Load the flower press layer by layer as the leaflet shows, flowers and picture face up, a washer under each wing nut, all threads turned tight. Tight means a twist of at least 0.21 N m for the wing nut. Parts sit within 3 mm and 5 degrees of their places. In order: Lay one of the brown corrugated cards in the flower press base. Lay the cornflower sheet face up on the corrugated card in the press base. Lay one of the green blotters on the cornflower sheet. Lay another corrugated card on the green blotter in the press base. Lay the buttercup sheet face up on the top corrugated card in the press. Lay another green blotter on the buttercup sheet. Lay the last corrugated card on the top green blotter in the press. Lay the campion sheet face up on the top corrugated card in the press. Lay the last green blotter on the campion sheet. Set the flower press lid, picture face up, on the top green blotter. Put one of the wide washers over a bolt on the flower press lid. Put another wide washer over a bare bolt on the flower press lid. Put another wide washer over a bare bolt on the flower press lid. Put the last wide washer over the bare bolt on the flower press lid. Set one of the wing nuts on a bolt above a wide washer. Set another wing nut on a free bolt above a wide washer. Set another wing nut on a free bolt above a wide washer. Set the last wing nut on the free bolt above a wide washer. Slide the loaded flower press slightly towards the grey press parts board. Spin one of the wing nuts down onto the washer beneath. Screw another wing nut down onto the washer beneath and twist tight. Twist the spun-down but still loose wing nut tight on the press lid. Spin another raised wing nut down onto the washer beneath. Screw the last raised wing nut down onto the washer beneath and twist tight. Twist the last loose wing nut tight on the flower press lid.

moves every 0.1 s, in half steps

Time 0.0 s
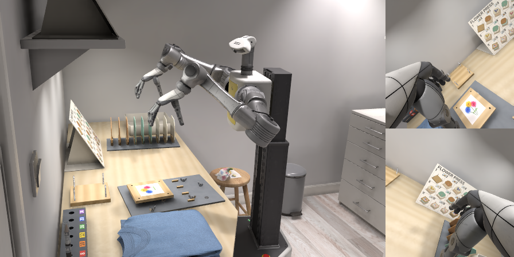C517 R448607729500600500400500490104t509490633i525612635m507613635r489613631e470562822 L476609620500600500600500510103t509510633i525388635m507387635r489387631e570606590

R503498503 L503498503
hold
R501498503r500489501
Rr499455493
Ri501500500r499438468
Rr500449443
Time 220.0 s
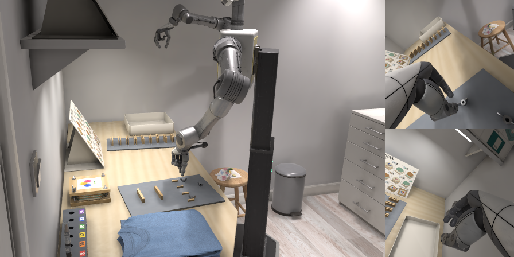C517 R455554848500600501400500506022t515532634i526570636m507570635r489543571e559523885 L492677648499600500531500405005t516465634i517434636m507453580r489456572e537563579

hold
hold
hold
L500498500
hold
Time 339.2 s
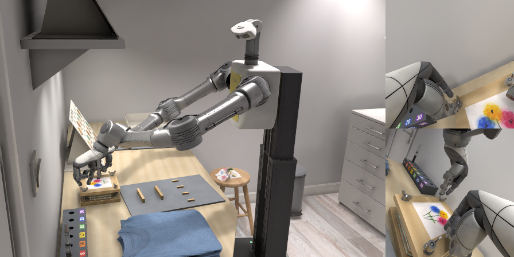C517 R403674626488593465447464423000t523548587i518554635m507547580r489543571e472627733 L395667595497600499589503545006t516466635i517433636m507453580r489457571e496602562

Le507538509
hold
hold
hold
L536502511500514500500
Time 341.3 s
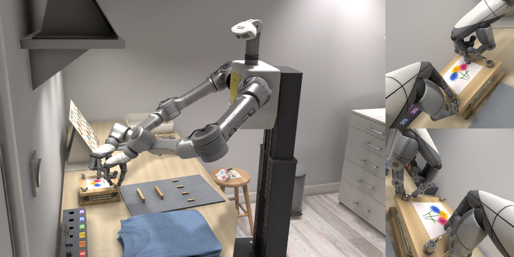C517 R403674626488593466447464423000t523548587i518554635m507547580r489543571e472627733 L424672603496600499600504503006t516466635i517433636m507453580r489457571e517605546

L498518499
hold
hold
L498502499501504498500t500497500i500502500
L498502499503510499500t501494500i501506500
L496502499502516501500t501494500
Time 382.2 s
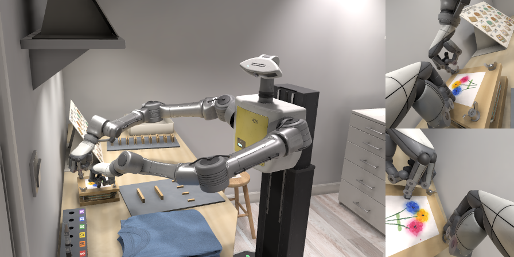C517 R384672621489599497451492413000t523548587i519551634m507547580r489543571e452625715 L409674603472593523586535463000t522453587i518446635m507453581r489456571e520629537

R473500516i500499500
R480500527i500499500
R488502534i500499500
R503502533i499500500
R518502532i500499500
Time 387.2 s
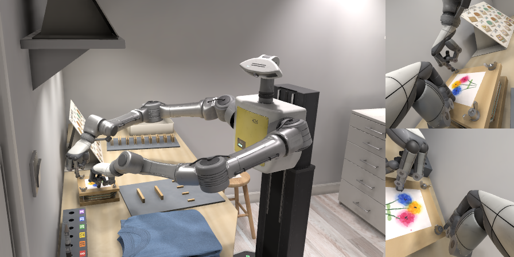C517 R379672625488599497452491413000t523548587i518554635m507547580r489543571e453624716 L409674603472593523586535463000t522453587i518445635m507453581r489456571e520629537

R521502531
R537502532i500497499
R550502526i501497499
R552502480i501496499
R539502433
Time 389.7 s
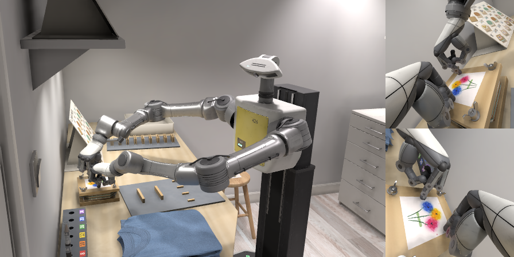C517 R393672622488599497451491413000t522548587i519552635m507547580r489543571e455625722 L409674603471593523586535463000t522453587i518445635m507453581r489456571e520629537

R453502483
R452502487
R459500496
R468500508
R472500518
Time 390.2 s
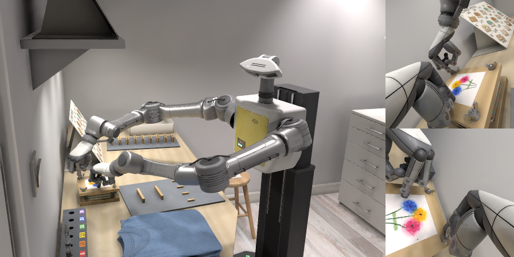C517 R382672621489599497452492413000t522548587i519551634m507547580r489543571e452625714 L409674603471593523586535463000t522453587i518445635m507453581r489456571e520629537

R480500527i499501500
R489502532
R505502534
R521502531i500501500
R537504532
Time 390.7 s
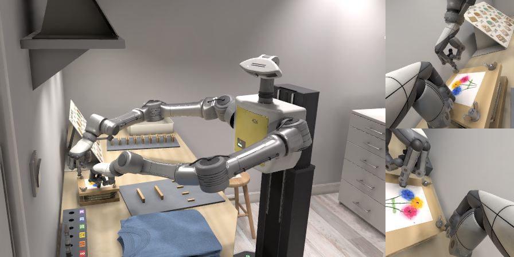C517 R381672628488599496451491413000t523548587i519552635m507547580r489543571e454624720 L409674603471593523586535463000t522453587i518445635m507453581r489456571e520629537

R550504526e517490548
R552502480
R540500434i500502501
R501502432
R463502461
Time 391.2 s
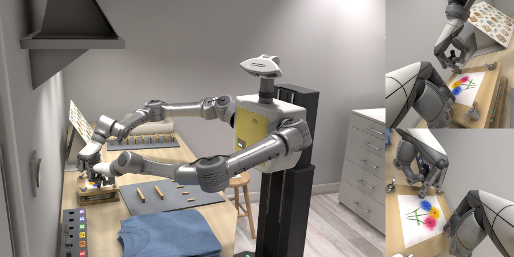C517 R391672622488599497451491413000t522548587i519551634m507547580r489543571e454625721 L409674603471593523586535463000t522453587i518445635m507453581r489456571e520629537

R452502485 Li500498500
R458500498
R467500509
R475500517 Li499497500
R483500524i499501500
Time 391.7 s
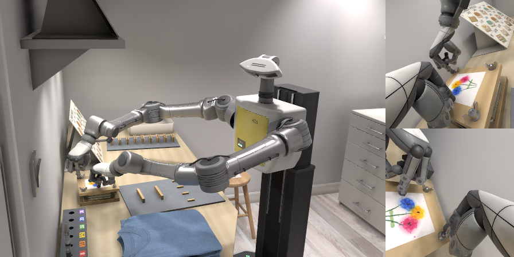C517 R381672622489599497452491413000t523548587i519552635m507547580r489543571e452625715 L409674603471593523586535463000t522453587i518445635m507453581r489456571e520629537

R489502524
R494502517
R496496511i499500500
R495464520502500501500
R493434527i500498499
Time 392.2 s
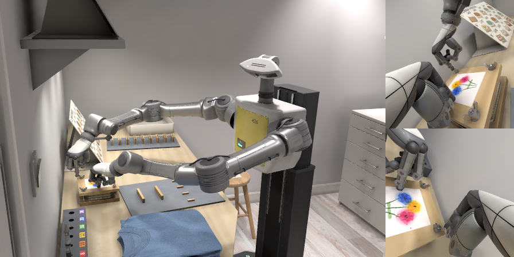C517 R379669626488599497452491413000t523548587i518555636m507547580r489543571e453623717 L409674603471593523586536463000t522453587i518445635m507453581r489456571e520629537

R495446520i500496499
R498480506
hold
Ri500501500
hold
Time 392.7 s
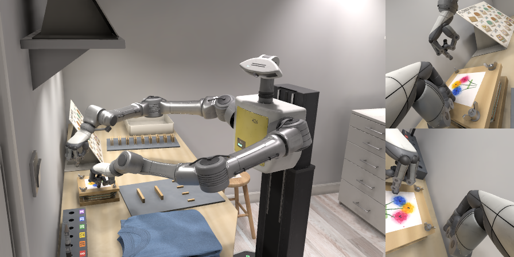C517 R379662629488599497452492413000t523548587i519551634m507547580r489543571e453619719 L409674603471593523586535463000t522453587i518445635m507453581r489456571e520629537

hold
Ri500499500
R501500498i500498500
Ri500500501
hold
hold
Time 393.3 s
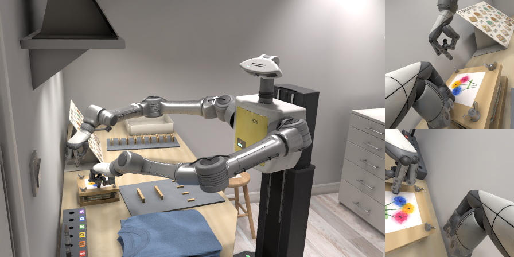C517 R379662629488599497452492413000t523548587i519551634m507547580r489543571e453619719 L409674603471593523586535463000t522453587i518445635m507453581r489456571e520629537

R503518473
R505534451
R503540461500500500500e495518473
R501536485
R501530498
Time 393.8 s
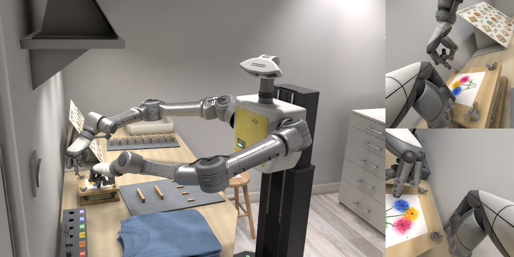C517 R380668622488599497452492413000t523548587i519551634m507547580r489543571e452623714 L409674603472593523586536463000t522453587i518445635m507453581r489456571e520629537

R499522502
R498512512
R498506523
R505502527
R511502527
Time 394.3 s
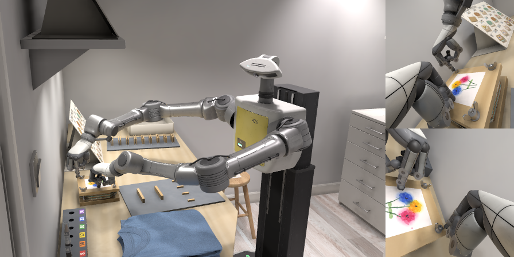C517 R380672626488599496452491413000t523548587i518556636m507547580r489543571e453624718 L409674603471593523586536463000t522453587i518445635m507453581r489456571e520629537

R510504520i500495499
R502498513i500494498
R495466520i502488497
R492436529i502486496
R497446520i502488496
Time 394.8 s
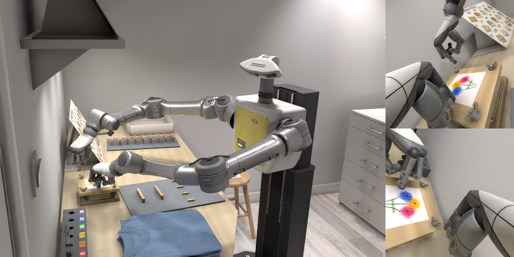C517 R381665631488599497452491413000t523548587i519551634m507547580r489543571e454620722 L408674603471593523586535463000t522453587i518446635m507453581r489456571e520629537

R498476506i500499500
Ri499503501
hold
hold
hold
Rt500500502i500504501
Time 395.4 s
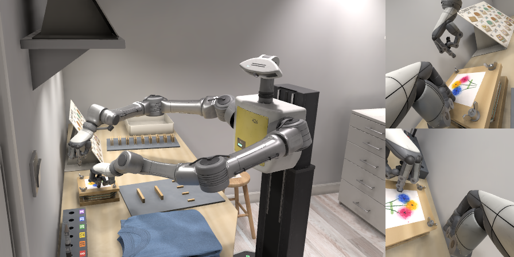C517 R381662632488599497452491413000t522548587i519552634m507547580r489543571e454619723 L409674603471593523586535463000t522453587i518445635m507453581r489456571e520629537

Rt498499519i498518504
Rt493481541i497539504
Rt489457543i498550500
Rt489447524i500540496
Rt494464505
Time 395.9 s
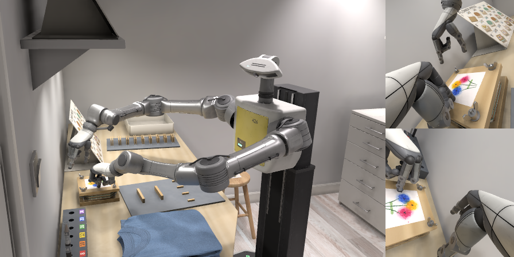C517 R381662632488599497452491413061t510500635i516607636m507547580r489543571e454619723 L409674603471593523586535463000t522453587i518445635m507453581r489456571e520629537

Rt497483498
Rt499494498
hold
R500504494499512497500t501505501i500496501 L501538496499500496500
R503508486499532496500t502509501i500493501 L502538494505500498500
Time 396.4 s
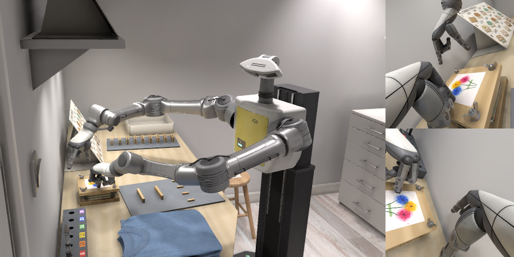C517 R381662631489599497445492417068t509493633i517606636m507547580r489543571e454619723 L409674603471593524585536463000t522453587i518445635m507453581r489456571e520629537

R505510480500544494500t502510501i500491500 L503538492506498500500
R506510477499550496500i500495499 L503538492506498500500
R505510479499550496500i500496498 L503538492509500499500
R506512477498550495500t501502498i500495499e489512464 L502538494509500499500
R505510479498550495500t501506500i500492500 L502536494509498499500i500498500
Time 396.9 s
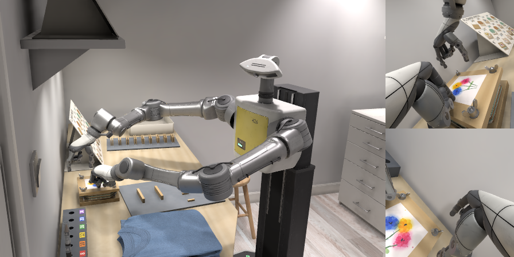C517 R383665626494600500413495450052t511503634i517595635m507547580r489543571e452623717 L409675602467588533583544466000t522453587i518444636m507453581r489456571e523635535

R505510479498548495500t502509500i500491500 L502536494507498498500i500499500
R503508484498538495500t502510500i500490500 L499536496505498498500
R501504492499520497500t502510500i500490500
R499502496t502510500i500489500 L501536498499500496500i499500499
Rt502509500i500489500
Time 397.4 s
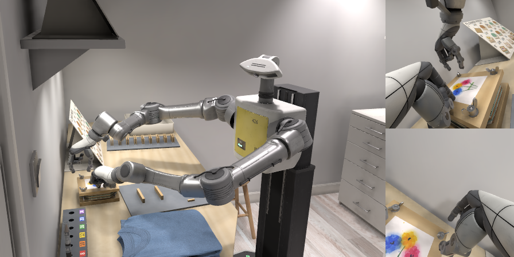C517 R384666623496600499404496471028t513519634i517578636m507547580r489543571e451625710 L409675602465586537582547468000t522453587i518443636m507453581r489456571e525639534

R500502500t501508500i499489500
Rt501507500i500493500 Li500501499
Rt501509500i500495500 L499534497
Rt501510500i500496500 Li500502499
Rt500508498i501488497m500500499r500500499 Li500502499
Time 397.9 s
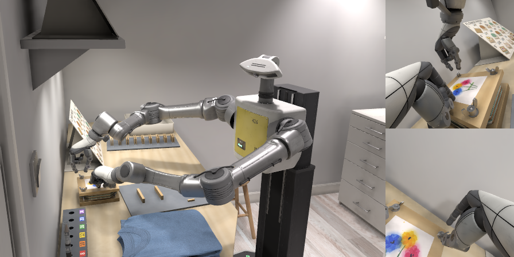C517 R384666623496600499404496471009t516532634i516567636m507547580r489543571e451625710 L409675602465586537582547468000t522453587i518444636m507453581r489456571e525638534

Rt500499500i500498500m499500500r501500500 Li500502499
R498502499t500500501r500500501
R499504502t500506499i501496499m500499500r500500499
R498508506t502522493i504480492m501500497r500500497 Li500503499
R498510506t500500501i499503500m501500500r499500500
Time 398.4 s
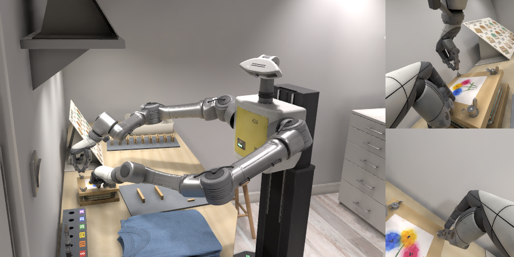C517 R383667624496600499404496471000t517543632i519555632m507547578r489544569e451626711 L409675602465586537582547468000t522453587i518444636m507453581r489456571e525638534

R499510502t499493502m500500501r500500501
R499514497r500500502
R499520497
R500524500 Li500504498
R500526500
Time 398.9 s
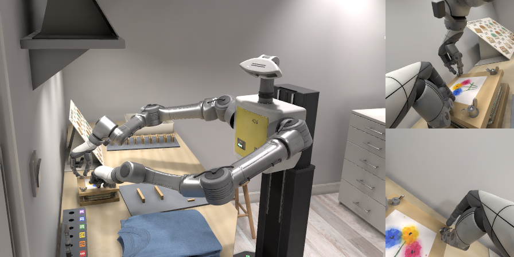C517 R384671624497600499404496471006t516535634i517566635m507547580r489543571e452628711 L409675602465586537582547468000t522453587i518444636m507453581r489456571e525638534

R499516497
R499506497
hold
Li501504498
hold
R501502498500506500500t500503501i500497501
R501502498500512500500
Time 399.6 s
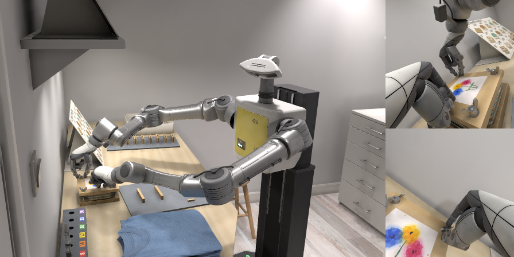C517 R384673624497600499404496473005t516535634i517566635m507547580r489543572e452629711 L409675602465586537582547468000t522453587i518445636m507453581r489456571e525638534

R499502497500520500500t501504500i501495500 Li500505498
R499504497500526500500t500501500i501493500
R499504497500530500500t501506498i501495498
R499504497500532500500t502513496i502489495m500500497r500500497
R501504498502532501500t502520493i503483492 L501536496
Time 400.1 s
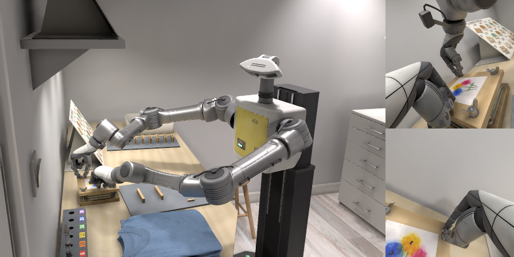C517 R384673625497600499400497496002t516537634i517562636m507547579r489543571e451631705 L409675602465586537582547468000t522453587i518445635m507453581r489456571e525638535

R499504497502534501500t502521493i503482493m500500496r500500497e496502464
R499502497500534500500t502520493m500500497r500500497
R499502497500534500500t502520493m500500497r500500497
R499502497502534501500t502520493m500500497r500500497
R499502497502532501500t502520493m500500497r500501497
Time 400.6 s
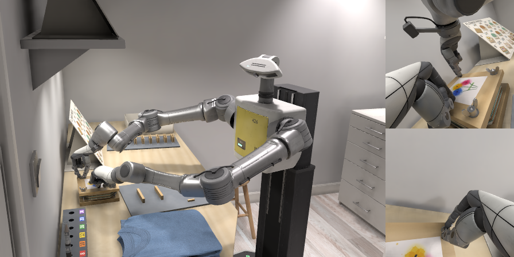C517 R384673625497600501404497527001t516537634i518561635m507547574r489544565e450632697 L409675602465586537582547468000t522453587i518445635m507453581r489456571e525638535

R499502497500522500500t502520493m500500497r500501497 Li501506498
Rt503520493m500500497r500501497
hold
Rt503520493m500501497r500501498
R499502497502504501500
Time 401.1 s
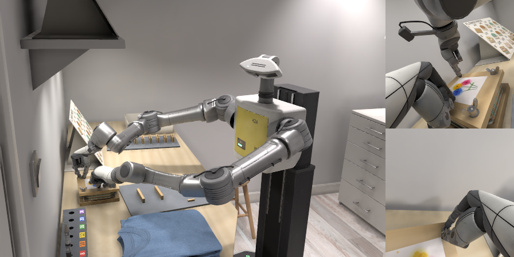C517 R384673625497600501407497536001t516537634i518561635m507548569r489545561e450632694 L409675602465586537582547468000t522453587i518445635m507453581r489456571e525638535

R501502498498520506500
R503502499496540511500
R503502497493550514500e502512458
R503502499492550516500 Li500506497
R501502498496532511500
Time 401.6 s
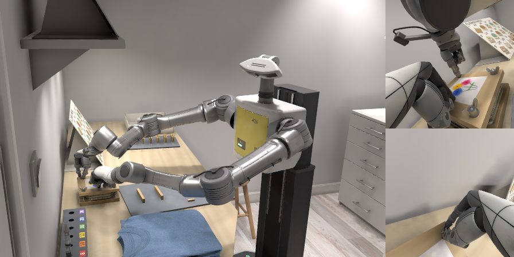C517 R384673625487599499424491564001t516538634i519562636m507548568r489546561e451635687 L409675602465586537582547468000t522453587i518445635m507453581r489456571e525638535

R499502497498514506500
R499502497499504502500
hold
hold
R499502497499510504500 Li501507497
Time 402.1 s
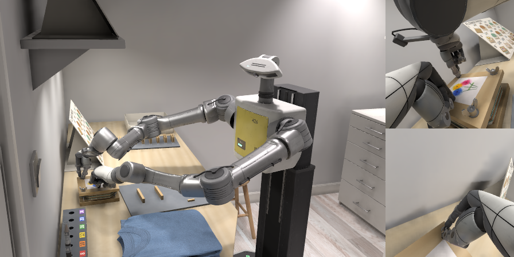C517 R384673625485599499428490569001t516538634i519562636m507548568r489546561e451636686 L409675602465586537582547468000t522453587i518445635m507453581r489456571e525638535

R499502497495518507500
R499502497496516505500
hold
hold
R496500499504486495500t503516495i501485494r500501500
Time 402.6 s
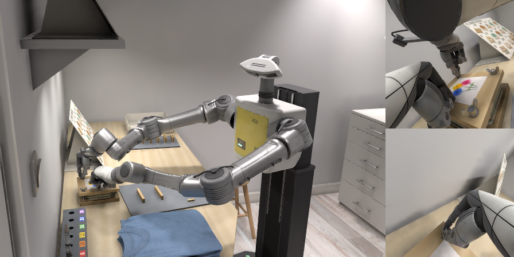C517 R384673625482598498434490575001t516538634i519562636m507548568r489546561e452637684 L409675602465586537582547468000t522453587i518445635m507453581r489456571e525638535

R494498498508472490500t501506498i500494498
R496492499507474492500t500499500i501500500r500499500
R498484499504484495500i501501500r500499500
R499474497501490496500
R499470497501490496500t500499500i500502500e495478507
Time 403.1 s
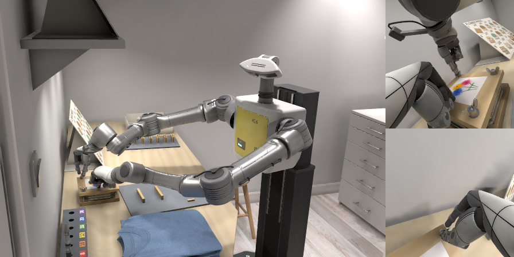C517 R384668624489599500420491559003t516536634i519563636m507548568r489545561e451634687 L409675602465586537582547468000t522453587i518445635m507453581r489456571e525638534

R498480499501472496500t499497500i499504500m500500502r500499502e494478528 Li501507497
R497494501503450492500t500498500m500500504r500499506e497484550
R497500501503440491500i499503500m500499504r500499507
R498500499503438491500i499501500m500499507r500499506
R499500497503438492500m500500505r500499505
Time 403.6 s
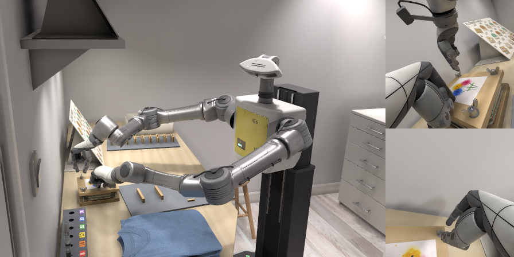C517 R384666624496600500401496515006t516534634i517567636m507547575r489544569e450629699 L409675602465586537582547468000t522453587i518445635m507453581r489456571e525638534

R499500497505438493500m500501504
R499502497506438494500m500500502e502478537
R499502497506438494500m500500502
R499500497506438494500m500500502 Li501507497
R499500497506438496500m500500502
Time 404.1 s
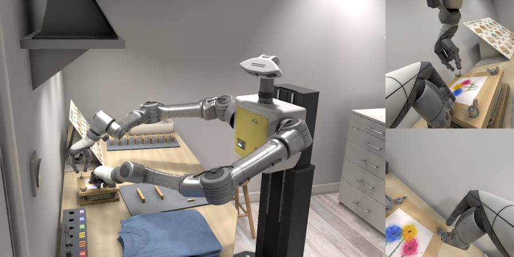C517 R384666624500600506409503458007t516534634i517567636m507548579r489543571e451624709 L409675602465586537582547468000t522453587i518445635m507453581r489456571e525638534

R499500497507438498500
R501500498507438498500
R501500496509438499500
R501500496509438499500
R501500496508438501500
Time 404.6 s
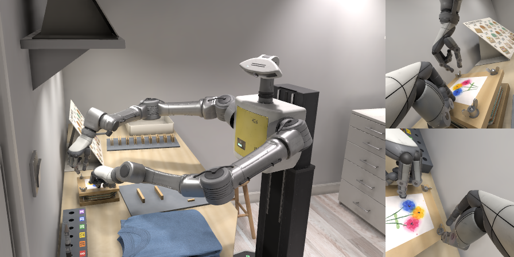C517 R384666624495599513448509415007t516534634i517567636m507547580r489543571e450620710 L409675602465586537582547468000t522453587i518445635m507453581r489456571e525638535

R501498496508438503500
R501500496508438503500
R503500499509438505500
R503500499508440507500
R503500499506440506500
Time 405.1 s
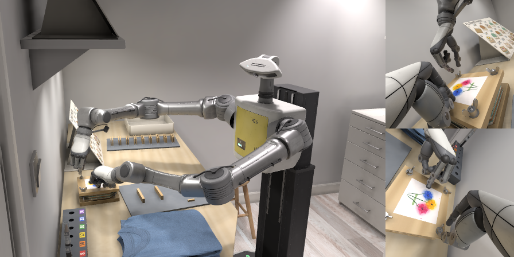C517 R384666624482597514503514401007t516534634i517567636m507547580r489543571e449618705 L409675602465586537582547468000t522453587i518445635m507453581r489456571e525638535

R503500499506438506500
R502500501506438506500
R502500501506438506500
R500500500504438508500e498492463
R502502501501440509500
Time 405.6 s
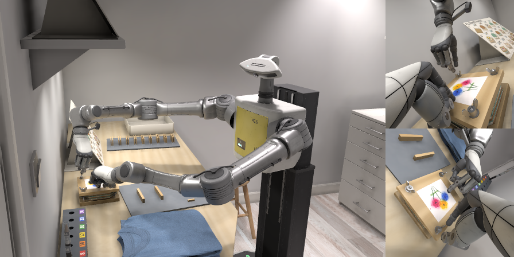C517 R384666624470595504551519416007t516534634i517567636m507547580r489543571e448617697 L409675602465586537582547468000t522453587i518445635m507453581r489456571e525638535

R502502501501440509500
R502500501501440509500
R500500500501444509500
R500500500501464504500
hold
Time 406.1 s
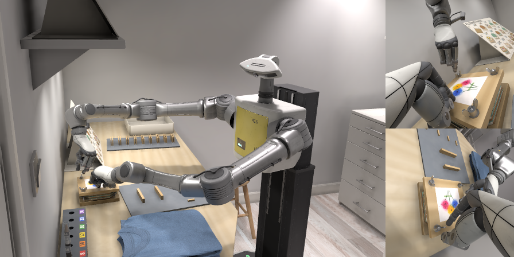C517 R385665624465593487584524451007t516534634i517567636m507547580r489543571e448616690 L409675602465586537582547468000t522453587i518445635m507453581r489456571e525638535

R498500499502498501500
R498502499
hold
hold
R503516499502494501500
R504532499504490501500
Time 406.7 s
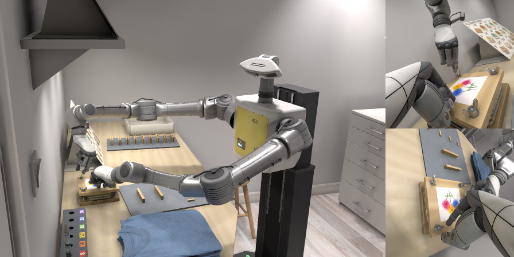C517 R385667624465593487585525453007t516534634i517567636m507547580r489543571e448617689 L409675602465586537582547468000t522453587i518445635m507453581r489456571e525638535

R503534499
R501526498
R501516498
hold
R500504500
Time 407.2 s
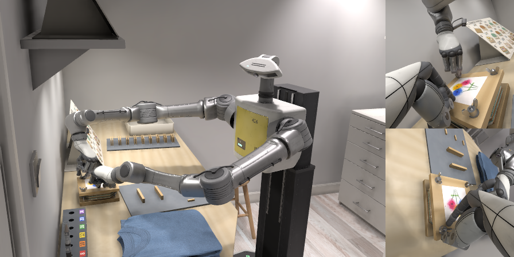C517 R385672623465593487586526456006t516534634i517565635m507547580r489543571e448619689 L409675602465586537582547468000t522453587i518445635m507453581r489456571e525638535

hold
Rt500501500i499500500
R500504500498504499500t501505500i500496500e497496501
R500504500496510499500
R497502501494516498500t501504500i501496500
R500502500492520497500t500500499i500496500
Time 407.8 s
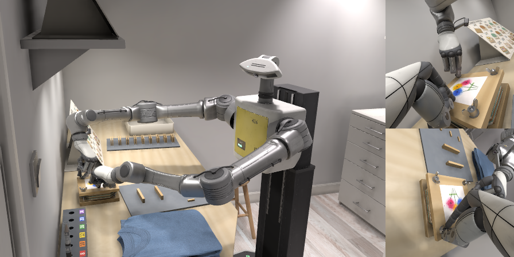C517 R385672624465593487583524449001t516537635i517562635m507547580r489543571e448619691 L409675602465586537582547468000t522453587i518445635m507453581r489456571e525638534

R500502500491524497500
R500504500489528496500t501508498i501495498
R500504500489528496500t502515496i502489495m500500497r500500497
R499504502488528498500t502522493i503484493
R501504503486528497500t502520493m500500497r500500497
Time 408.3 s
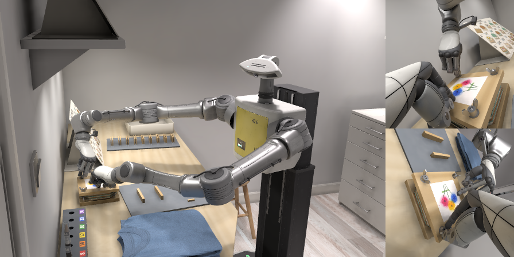C517 R385672623464592487566515427000t517538634i518558634m507547577r489543568e449622701 L409675602465586537582547468000t522453587i518445635m507453581r489456571e525638534

R501504503487528495500t502519494m500500497r500500497
R501506503489530496500t502519494m500500497r500500497
R501506503489530496500t502519494m500500497r500500497
R504508501487528495500t502518494m500500497r500501497e509510535
R504508501489526496500t501518494m500500497r500501497
